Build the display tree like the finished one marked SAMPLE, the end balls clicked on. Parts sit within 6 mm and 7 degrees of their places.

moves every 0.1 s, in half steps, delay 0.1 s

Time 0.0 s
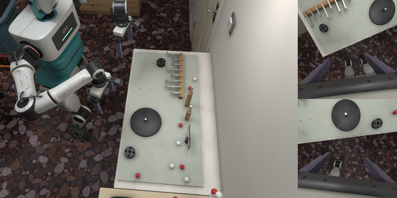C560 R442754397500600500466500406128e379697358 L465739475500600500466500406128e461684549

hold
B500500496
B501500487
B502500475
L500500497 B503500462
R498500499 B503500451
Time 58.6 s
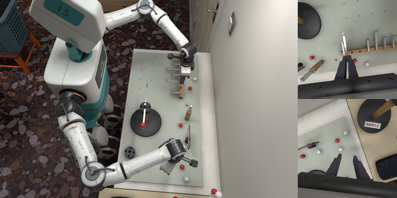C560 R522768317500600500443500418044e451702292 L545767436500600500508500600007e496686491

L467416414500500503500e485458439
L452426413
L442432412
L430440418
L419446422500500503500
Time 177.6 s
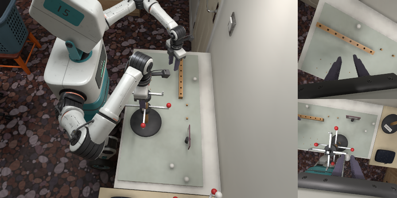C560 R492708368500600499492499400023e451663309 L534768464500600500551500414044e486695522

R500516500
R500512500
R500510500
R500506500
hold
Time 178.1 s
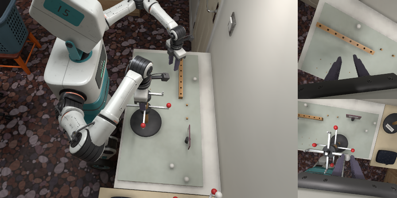C560 R492713368500600500492500400023e451664308 L534768464500600500551500414044e486695522

hold
R499516494511500499500
R499532492523500498500
R499534492524500499500
R499532494518498499500
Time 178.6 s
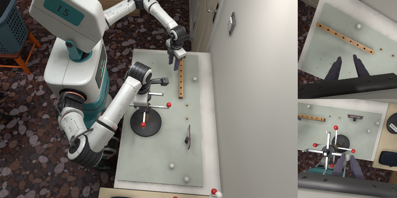C560 R492715367502600508492508401023e449669303 L534768464500600500551500414044e486695522

R500530503
R501524506500500503500
R501512508492500504500
R501500511483500505500
R501488514479500504500e523458542
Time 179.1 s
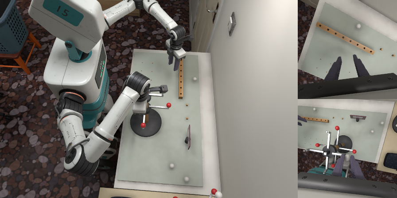C560 R491716366502599514492514401023e447672300 L534768464500600500551500414044e486695522

R500480513477500502500
R499480507486500501500
R500486503
R501492498
hold
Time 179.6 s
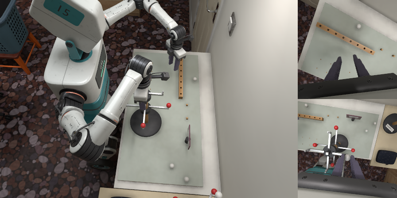C560 R492712369500600500492500400023e451664308 L534768464500600500551500414044e486695522

hold
hold
hold
R500506500
R500512500
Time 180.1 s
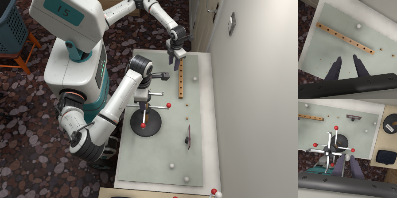C560 R492711368500600500492500400023e451664308 L534768464500600500551500414044e486694522

R500514500
R500510500
hold
hold
R500502500497500500521
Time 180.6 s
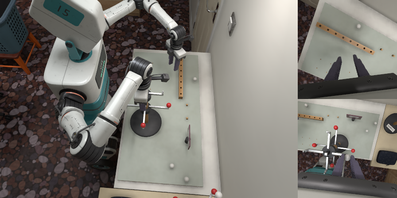C560 R492713368500600500492500400023e451665308 L534768464500600500551500414044e486694522

hold
R500502500500500500500
hold
hold
hold
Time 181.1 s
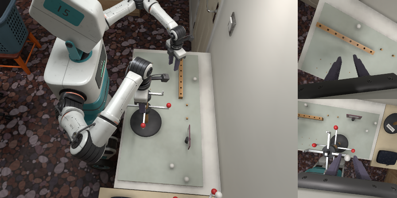C560 R492714368500600500492500400044e451665308 L534768464500600500551500414044e486695522

R500496500 L503500500
R500484500 L517506498501502498500
R501468498 L537514496502504494500
R506452489500502500500e492484509 L569526494506504489500
R515448476500506500500e491484508 L597536494509506486500
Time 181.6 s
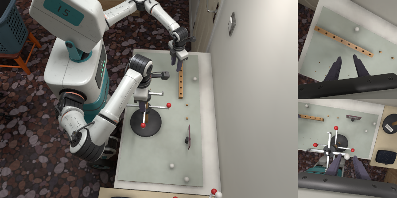C560 R492709368500600500492500400044e451664309 L540770464503600501549500413044e488695520

R532464448500514500500e490496497 L612548492509508482500
R545490426500520500500e484502487 L612556492509510479500
R552524413500522500500e485514477 L591560496508508483500
R552554413500522500500e491530470 L564558500504504488500
R550576419498524499500 L536544501
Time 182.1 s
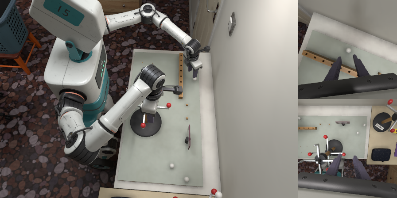C560 R502706350500600500476500403044e448664307 L567785462516598508543500410044e497703503

R545588426498524499500 L514528501501502496500
R538596433498522499500 L504512501
R536600439498522499500
R534604442498522499500
R533608447500520500500
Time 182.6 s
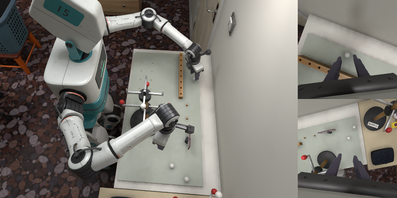C560 R514732331500600500455500411044e448677298 L570790462519598509542500409044e498707499

R529610451501520498500
R526608455500518497500
R524598460498514499500e508532493
R520584469498512499500e510524498
R514560480498508499500e504516498
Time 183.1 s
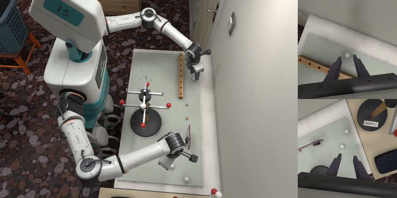C560 R521761319499600500441500419044e450688294 L570790462519598509543500409044e498707500

R507536488500504497500e501508498
R504516495501502498500e500502500
Re500502500
hold
hold
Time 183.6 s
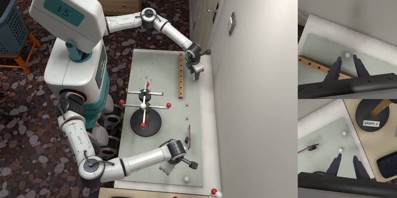C560 R523768316500600500438500421044e451691294 L570790462519598509543500409044e498707500

L504516501
L510534503
L510540503
L509534502
L504526501
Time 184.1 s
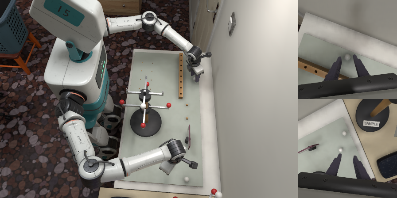C560 R522768316500600500439500421044e451691294 L572797463519598509543500410044e498712497

L503516503
hold
L500502500
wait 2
L500500500500500500460
L500500500500500500460
L500500500500500500460
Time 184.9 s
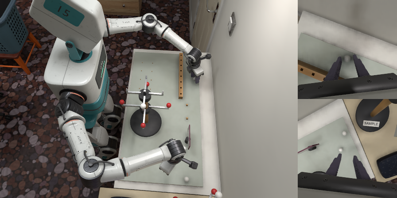C560 R522768316500600500439500421044e451691294 L572800463519598509543500409044e498713496

hold
L500500500500500500476
hold
L500490500
L500474500
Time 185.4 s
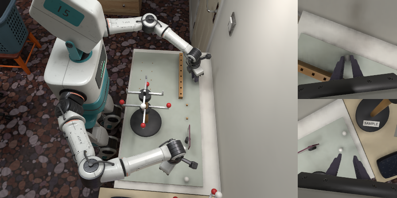C560 R522768316500600500439500421044e451691294 L572800463519598509543500409023e498713496

L498446499
L495416496500502500500
L488392490500506500500
L479384485500508503500
L471382479500508503500e488434511
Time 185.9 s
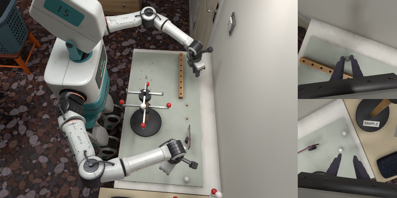C560 R522768316500600500439500421044e451691294 L571781462520598508540499409023e497704500

L463384473500510500500e486432511
L456388469500510500500
L450392467500512503500
L446396462500512503500
L440400457499512502500
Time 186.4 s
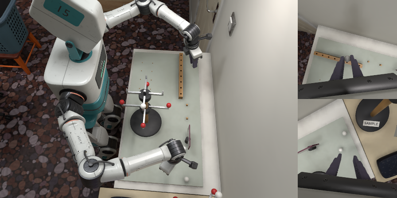C560 R522768316500600500439500421044e451691294 L560750455520598506531500405023e493687503

L435402453500514500500
L432406453502514501500
L428412449500514503500
L426416445499514502500
L423420446500514500500e479450475
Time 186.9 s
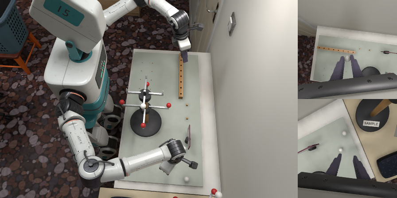C560 R522768316500600500439500421044e451691294 L542723442521598504519500402023e488673501

L420424443500514500500e478450470
L417428441499514502500e478456467
L413434440500514503500e472452462
L409442437502514501500e461446459
L408450433500514500500e463452457
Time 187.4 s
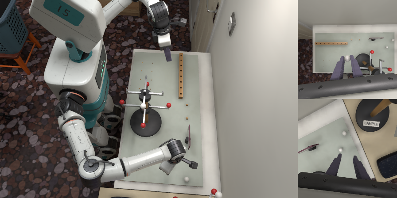C560 R522768316500600500439500421044e451691294 L519702426521598501505500400023e482660493

L412466437499514502500e473468460
L423488446499512502500
L443514459499508502500
L469536478499506502500
L488540493
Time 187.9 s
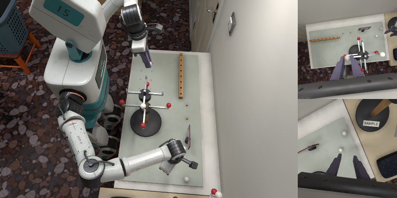C560 R522768316500600500439500421044e451691294 L496697410521598499493500400023e475652483

L498526499
L500510500
hold
hold
hold
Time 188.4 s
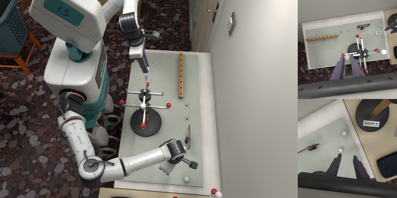C560 R522768316500600500439500421044e451691294 L495702409521598498492500400023e477653484

L502520501
L500538503
L500538503
L499528502
L500522500
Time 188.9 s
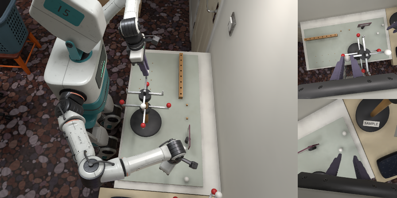C560 R522768316500600500439500421044e451691294 L495709410521598498492500400023e478655485

L500518500e499500502
L500512500
L498508499
L500506500
hold
